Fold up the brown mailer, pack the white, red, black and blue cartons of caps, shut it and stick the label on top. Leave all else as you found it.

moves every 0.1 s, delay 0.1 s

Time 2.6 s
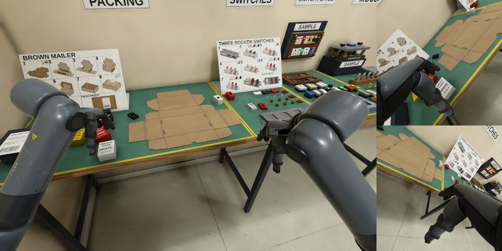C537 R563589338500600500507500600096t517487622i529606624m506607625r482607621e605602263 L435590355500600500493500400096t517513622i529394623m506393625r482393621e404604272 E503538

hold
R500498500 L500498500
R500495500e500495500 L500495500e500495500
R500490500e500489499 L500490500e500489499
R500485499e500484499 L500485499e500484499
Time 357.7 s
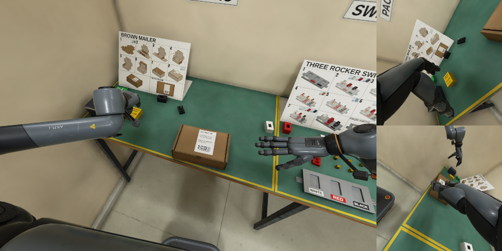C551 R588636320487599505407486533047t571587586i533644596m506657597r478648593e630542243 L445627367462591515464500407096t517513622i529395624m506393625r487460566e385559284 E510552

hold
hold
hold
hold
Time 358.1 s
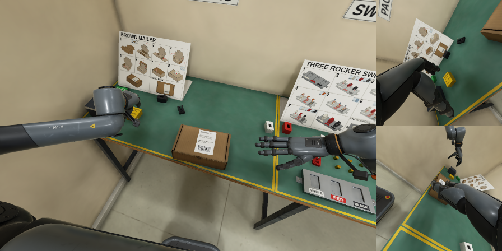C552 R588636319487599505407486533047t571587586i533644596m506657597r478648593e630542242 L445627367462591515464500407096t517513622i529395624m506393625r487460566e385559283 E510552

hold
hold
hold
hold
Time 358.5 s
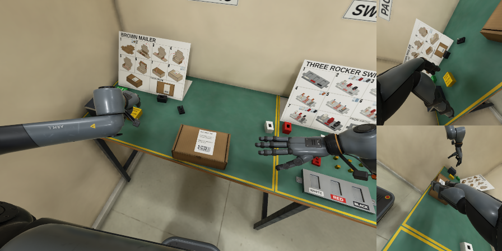C552 R588636319487599505407486533047t571587586i533644596m506657597r478648593e630542242 L445627367462591514464500407096t517513622i529395624m506393625r487460566e385559283 E510552

hold
hold
hold
hold
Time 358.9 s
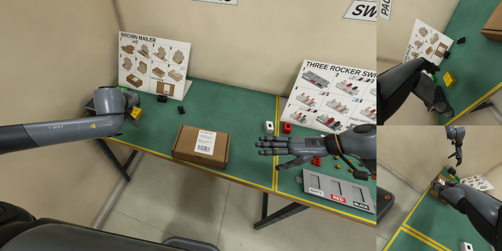C551 R588636320487599505407486533047t571587586i533644596m506657597r478648593e630542242 L445627367462591515464500407096t517513622i529395624m506393625r487460566e385559283 E510552

hold
hold
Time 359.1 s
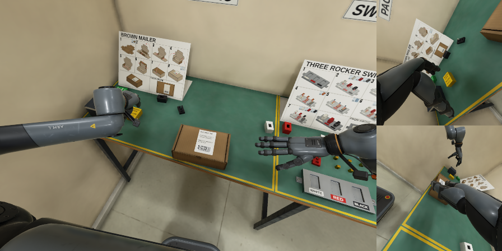C552 R588636319487599505407486533047t571587586i533644596m506657597r478648593e630542242 L445627367462591515464500407096t517513622i529395624m506393625r487460566e385559283 E510552

hold
hold
hold
hold
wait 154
done
